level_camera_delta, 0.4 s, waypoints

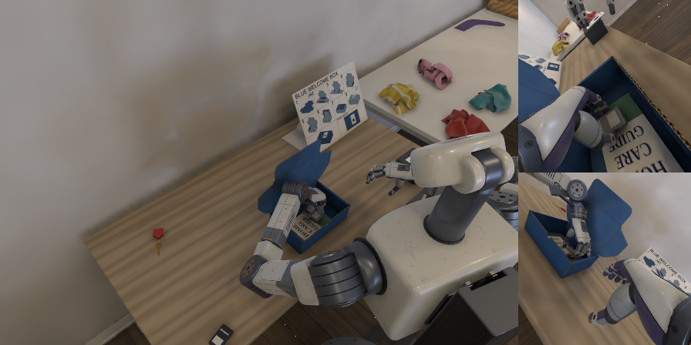R 456 1036 933, -32 94 14, -87 -34 36, 80, tips 15 0 124, 22 94 126, 4 94 126, -13 95 121, -27 92 108. L 221 1140 894, 2 100 1, -75 3 -66, 37, tips 16 -13 124, 21 -65 126, 4 -65 126, -12 -64 122, -28 -116 94. Base. Camera 1169, 0 72 70, 100 -1 0

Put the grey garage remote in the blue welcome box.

R500500500500500500499t501500500i501500500m500499500r500500500l499503499 L500480500500500500502t500502500i500498500m500498500r500498500l500498498 B500499500
